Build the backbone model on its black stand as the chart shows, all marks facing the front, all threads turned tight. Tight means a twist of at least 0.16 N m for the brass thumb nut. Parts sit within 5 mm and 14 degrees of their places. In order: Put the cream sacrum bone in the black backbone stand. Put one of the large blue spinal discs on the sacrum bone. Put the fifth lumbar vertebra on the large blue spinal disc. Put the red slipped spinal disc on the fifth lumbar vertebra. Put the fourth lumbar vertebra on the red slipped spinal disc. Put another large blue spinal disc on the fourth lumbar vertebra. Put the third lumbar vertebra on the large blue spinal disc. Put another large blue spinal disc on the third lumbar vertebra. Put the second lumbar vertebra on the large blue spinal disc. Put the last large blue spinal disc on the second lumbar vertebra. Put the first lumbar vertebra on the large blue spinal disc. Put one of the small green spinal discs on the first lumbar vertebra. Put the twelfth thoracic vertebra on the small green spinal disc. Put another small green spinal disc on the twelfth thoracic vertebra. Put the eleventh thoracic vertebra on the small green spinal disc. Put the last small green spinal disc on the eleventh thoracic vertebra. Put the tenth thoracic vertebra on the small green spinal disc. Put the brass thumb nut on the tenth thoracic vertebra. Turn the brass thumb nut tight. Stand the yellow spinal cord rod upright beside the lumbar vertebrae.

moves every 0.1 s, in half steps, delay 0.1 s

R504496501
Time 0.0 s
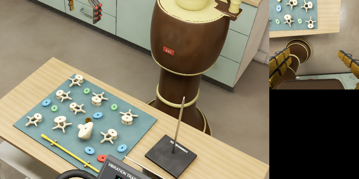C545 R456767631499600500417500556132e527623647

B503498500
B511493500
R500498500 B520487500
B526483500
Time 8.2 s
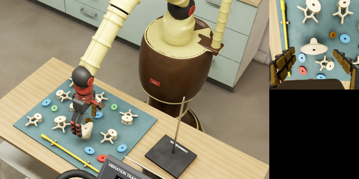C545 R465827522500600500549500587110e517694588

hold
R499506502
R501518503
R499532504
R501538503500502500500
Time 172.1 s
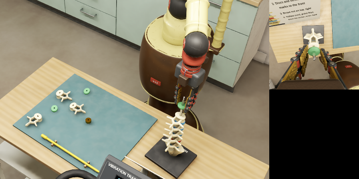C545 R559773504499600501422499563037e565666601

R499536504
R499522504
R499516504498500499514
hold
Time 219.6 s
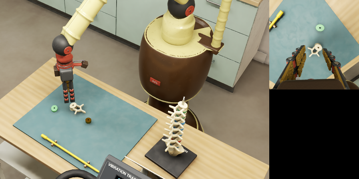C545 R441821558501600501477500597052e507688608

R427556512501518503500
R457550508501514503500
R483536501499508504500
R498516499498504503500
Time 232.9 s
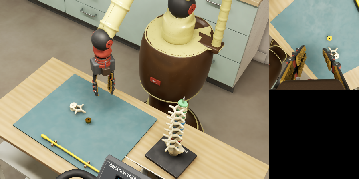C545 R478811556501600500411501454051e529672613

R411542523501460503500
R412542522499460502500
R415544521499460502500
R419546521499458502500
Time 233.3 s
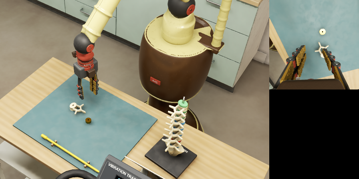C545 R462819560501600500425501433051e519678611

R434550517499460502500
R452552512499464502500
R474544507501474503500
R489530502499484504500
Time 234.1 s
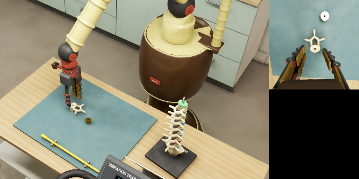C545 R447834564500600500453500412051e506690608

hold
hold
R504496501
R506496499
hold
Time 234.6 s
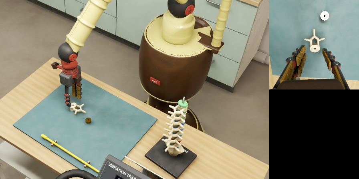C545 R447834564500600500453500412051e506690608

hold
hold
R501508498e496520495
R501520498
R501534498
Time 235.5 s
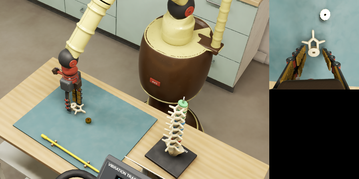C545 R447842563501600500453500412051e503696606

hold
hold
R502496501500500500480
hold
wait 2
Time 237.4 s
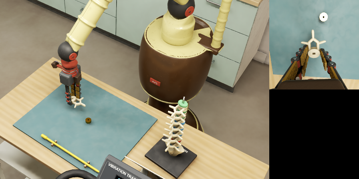C545 R447832563500600500453500412035e507690609

hold
hold
hold
R511488498499506502500
R523476491499510502500
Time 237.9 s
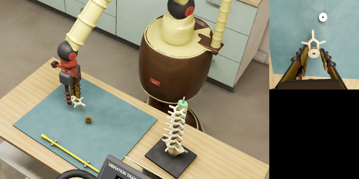C545 R447832563501600500453500412035e507690609

R541456481500518500500
R557440470500526500500
R569428464500532500500
R577424462501534498500
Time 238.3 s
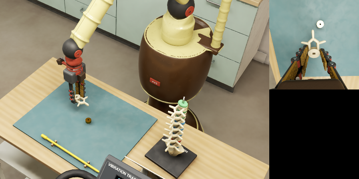C545 R455823559499600499440499420035e517682610

R577422462501536498500
R576422461501536498500
R576420461501536498500
R576420461501536498500
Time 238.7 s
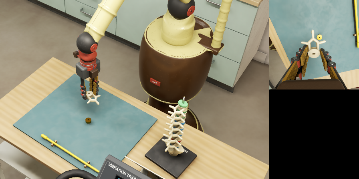C545 R469810552499600500424499435035e527675611

R576420461500536500500
R576422461498536499500
R576422461499536497500
R576422461499536497500
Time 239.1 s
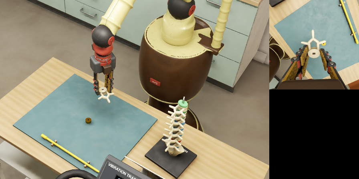C545 R484794543499600500410499456035e538668614

R574420460501536498500
R576420461500536500500
R574420463500536500500
R574420463498536499500
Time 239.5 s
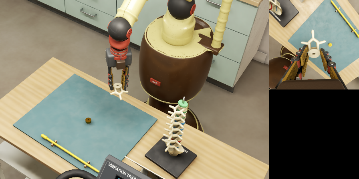C545 R500779535499600500402499480035e547664617

R573422461499536497500
R573422461499536497500
R574422460501536498500
R577422459500536500500
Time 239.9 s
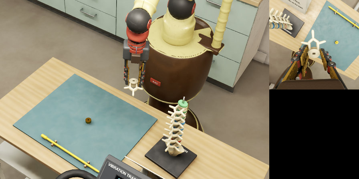C545 R517762526499600500400499508035e555660619

R581430460498536499500
R585440457498538499500
R589454455498540499500
R594466451498540499500
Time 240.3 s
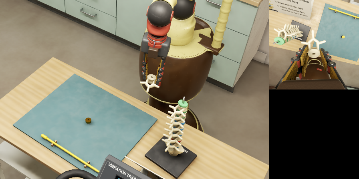C545 R532750519499600500405499530035e558659618

R597482451499538497500
R594494454499536497500
R577506462498528499500
R556514472498520499500
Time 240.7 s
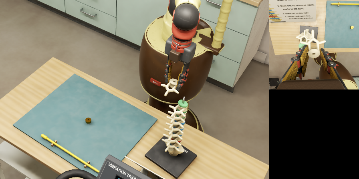C545 R553746507500600501418499557035e564662610

R530522486498512499500
R512526496
R502528504
R501522503
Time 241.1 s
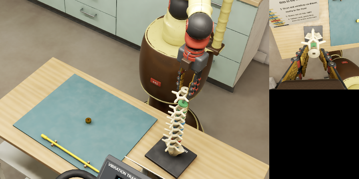C545 R559751504500600500423500563035e565663607

R501518503
R501516503
hold
hold
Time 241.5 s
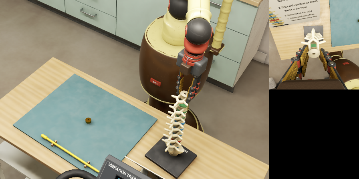C545 R559755504500600500422500563035e565664606

hold
hold
R499496504
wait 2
R497498505
R496498507
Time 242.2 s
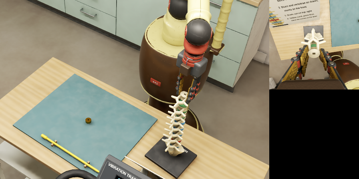C545 R559756504500600500422500563035e565664606

hold
R499494504
hold
hold
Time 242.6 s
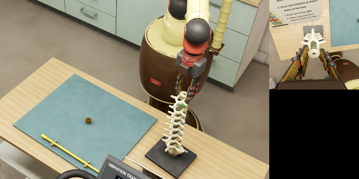C545 R559756504500600500422500563035e565664607

R501506503
R501516503
R501522503
R501520503
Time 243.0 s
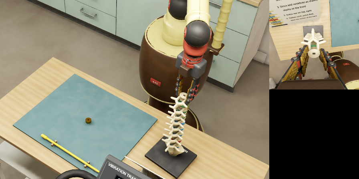C545 R559758504500600500422500563035e565664606

R501518503
R499514504500502500514
R499508504
R499500504500500500500
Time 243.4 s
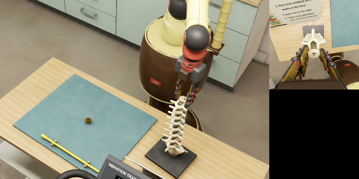C545 R559762504500600500423500564035e565665605

R499500504
hold
hold
hold
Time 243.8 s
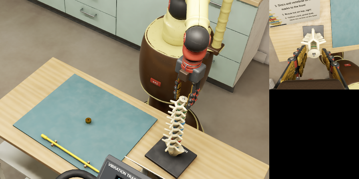C545 R559763504500600500423500563049e565665605

hold
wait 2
R507492512
R517484525
R534474546
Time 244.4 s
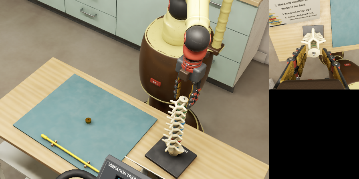C545 R560762505500600500423500563049e565665606

R541468565
R529480573
R503502576
R469532573
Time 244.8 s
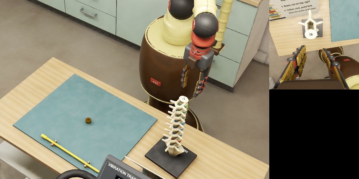C545 R566758517499600499423500563049e568660617

R443550570
R427560565
R422560561500500500492
R420560553500498500500
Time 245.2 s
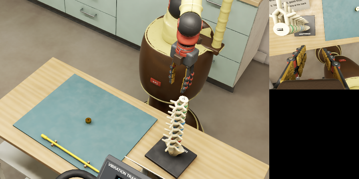C545 R555769530500600500423500563049e566658626

R417560544
R409560529502498501500
R405562522
R402560515501496503500
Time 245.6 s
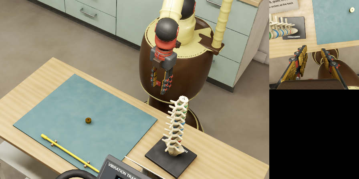C545 R535784538501600500422500562041e559661624

R401558512499496502500
R402556511
R401556509499498502500
R402558511501496503500
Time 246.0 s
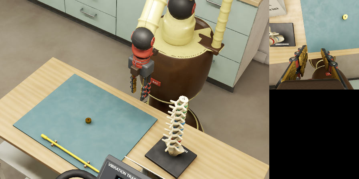C545 R515796540501600500421501561041e550665617

R401560509
R402558508499496502500
R402558508
R401558509
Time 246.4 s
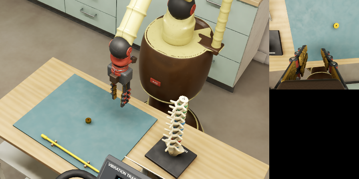C545 R498807541501600501419501559041e541670610

R401560509498496503500
R402558508
R405560507499496502500
R416564508
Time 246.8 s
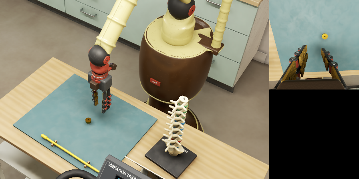C545 R475821543501600500418501557041e525682603

R434568507501498503500
R460556503499498504500
R483536501
R497516501
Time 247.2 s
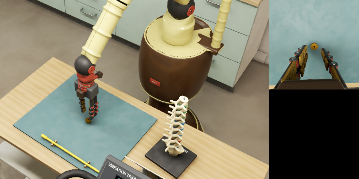C545 R466833544501600500417500556041e516690599

hold
hold
hold
hold
hold
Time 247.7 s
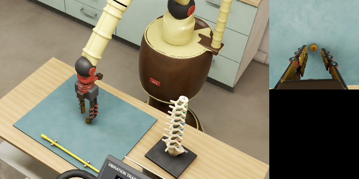C545 R466834544500600500417500556041e516691598

R501496498
hold
hold
R502498501
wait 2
R501508503
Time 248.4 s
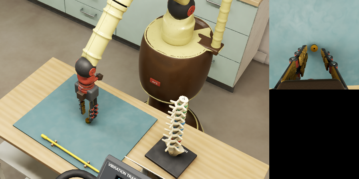C545 R466834543500600500417500556041e516691598

R502522504
R502538504
R501542503
R501536503500498500500
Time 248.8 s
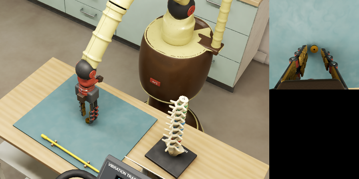C545 R466839544500600500417500556041e515693597

R501522503
R502508501
hold
hold
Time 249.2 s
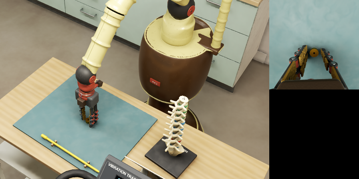C545 R466845544500600500417500556041e513697595

R499496502500500500472
hold
hold
hold
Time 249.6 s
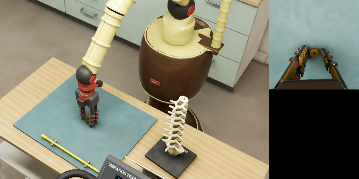C545 R466845544500600500417500556041e513697595

hold
hold
hold
hold
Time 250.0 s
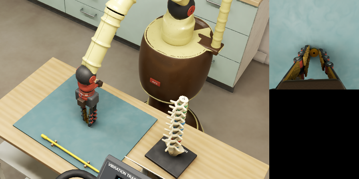C545 R466845544500600500417500556025e513697595

hold
hold
R502494501
R502486501
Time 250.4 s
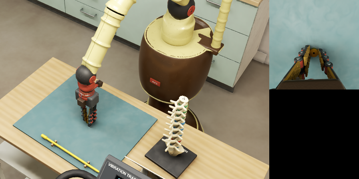C545 R466845544500600500417500556024e513697595

R502474501
R501454503
R501440503
R499446502
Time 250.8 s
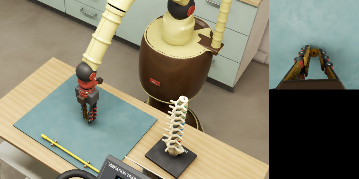C545 R466839544500600500417500556024e515694596

R502464501
R502482501
hold
hold
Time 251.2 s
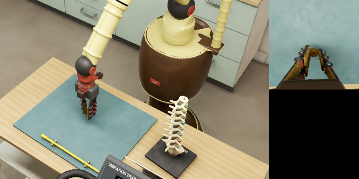C545 R466833544500600500417500556024e517690599

hold
R507486500
R518474495
R535452487
R551434481500498500500
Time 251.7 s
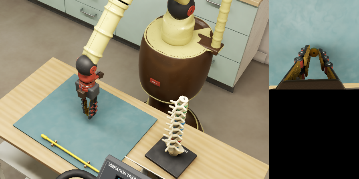C545 R468830543500600500417500556024e520687600

R561418475500496500500
R567412474500494500500
R568410473
R568412473499496497500
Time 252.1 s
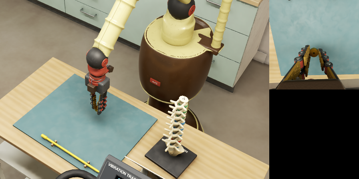C545 R479816538499600500416499554024e529679603

R566412471499496497500
R566410471501496498500
R568410473501496498500
R568410473501496498500
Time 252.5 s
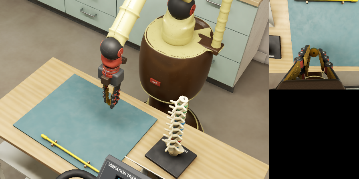C545 R492799532499600500414499551024e539671607

R569410475501496498500
R567410474499496497500
R567410474499496497500
R565410473501496498500
